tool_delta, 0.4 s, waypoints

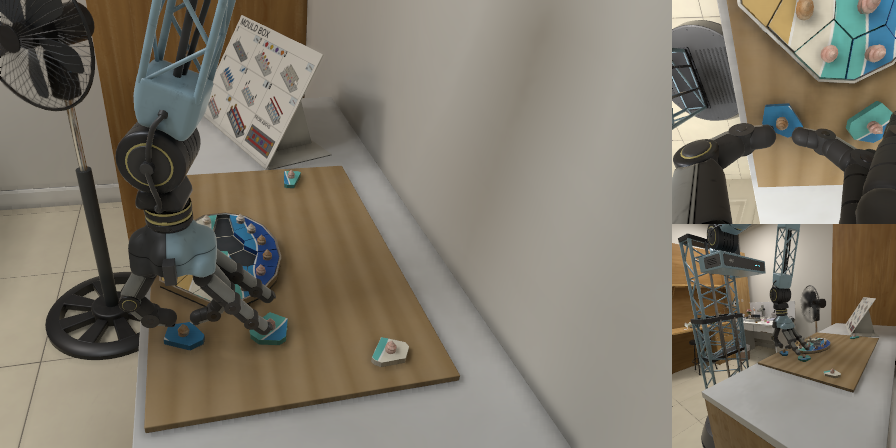R -190 567 593, 1 100 0, 99 -1 17, 17, tips 0 -21 157, 30 125 157, 0 19 160, -30 116 165. Base. Camera 615, 3 54 84, 100 -6 0

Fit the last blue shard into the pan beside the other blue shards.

R499499516500500500489t500505501i500500500m500493500r500509492 B500500500
